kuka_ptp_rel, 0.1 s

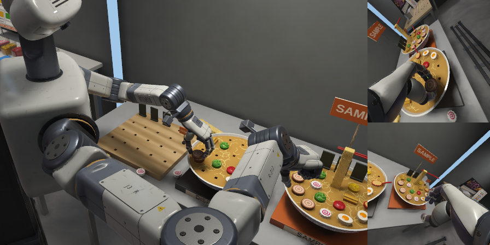R joints 122 72 -123 114 62 -46 50, 581 -328 311, 21 2 -98, 97 9 21, 35, tips 15 22 125, 24 71 125, 7 71 125, -10 40 66, -22 39 60. L joints 46 32 -59 115 43 -75 25, 490 32 150, -1 1 -100, -73 68 1, 35, tips 15 -22 124, 23 -72 125, 5 -72 125, -10 -43 56, -22 -42 50. Torso joints 778. Base. Camera 44 -757 888, 36 74 -56, 91 -42 3

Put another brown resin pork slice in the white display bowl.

R: PTP_REL {A1 0.02, A2 -0.08, A3 0.03, A4 0.07, A5 -0.07, A6 -0.10, A7 0.14}
R: GRIP(34.9)
L: PTP_REL {A1 -0.46, A2 -1.03, A3 -0.68, A4 -1.28, A5 -1.13, A6 0.81, A7 0.02}
L: GRIP(20.1)
